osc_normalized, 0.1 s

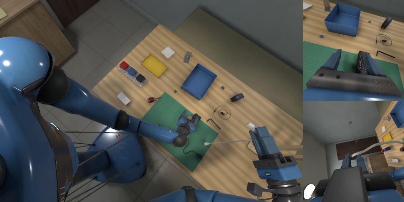R 586 -160 566, 25 96 -13, -2 -13 -99, 21. L 598 -5 78, 70 42 -59, 51 -86 0, 72. Base. Camera 265 -63 1014, 16 25 -96, 91 -41 4

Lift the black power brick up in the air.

[0.000, 0.000, 0.000, 0.000, 0.000, 0.000, 0.75, 0.002, -0.094, -0.021, 0.002, 0.000, -0.050, -0.54, 0.000, 0.000, 0.000]
